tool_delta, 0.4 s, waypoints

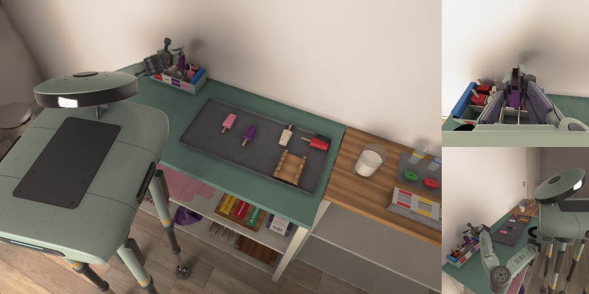R -189 913 1296, 34 34 88, 93 -1 -36, 9. Base. Camera 1124, 1 79 61, 100 -2 0

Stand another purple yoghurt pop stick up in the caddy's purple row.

R487487518493508502497 B500500500
